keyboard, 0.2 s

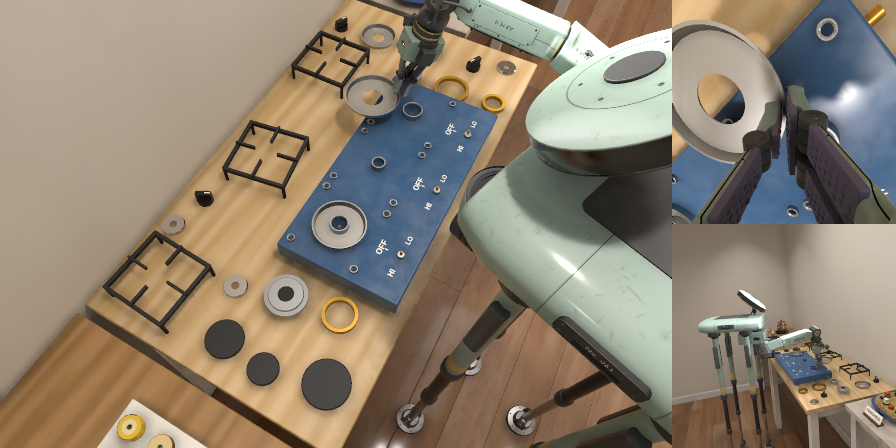R 147 866 874, -27 96 -6, 93 28 26, 3. Base. Camera 983, 0 87 50, 100 0 0

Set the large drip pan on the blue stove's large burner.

> d48 r1 s9 x3
